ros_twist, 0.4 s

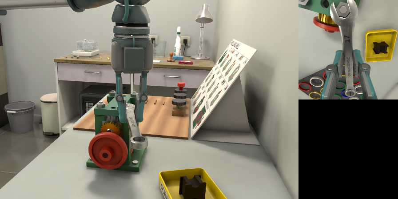R 832 -76 162, 0 0 -100, 95 30 0, 18. Base. Camera 931 -569 336, -13 95 -28, 99 14 3

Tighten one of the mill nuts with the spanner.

twist: {linear: {x: -0.029, y: -0.009, z: 0.001}, angular: {x: 0.00, y: 0.00, z: -0.38}}
gripper: {position: 0.000}
cmd_vel: {linear: {x: 0.000, y: 0.000}, angular: {z: 0.000}}
